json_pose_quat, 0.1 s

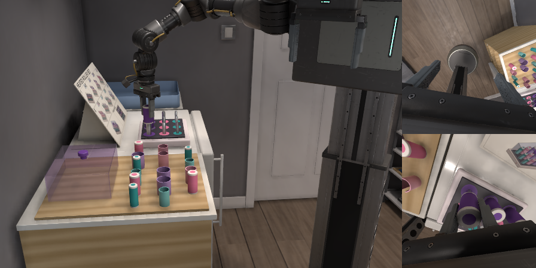R 106 -758 134, 0 0 -100, -21 -98 0, 37. L 457 -7 480, 0 0 -100, 0 -100 0, 110. Base. Camera 1235 196 622, -79 -49 -37, -53 85 0
{"right": {"position": [0.106, -0.758, 0.134], "rotation": [0.000, -0.994, 0.107, -0.002], "gripper": 0.037}, "left": {"position": [0.457, -0.007, 0.480], "rotation": [0.000, -1.000, 0.000, 0.000], "gripper": 0.110}, "base": [0.000, 0.000, 0.000]}

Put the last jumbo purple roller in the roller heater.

{"right": {"position": [0.105, -0.758, 0.115], "gripper": 0.001}}
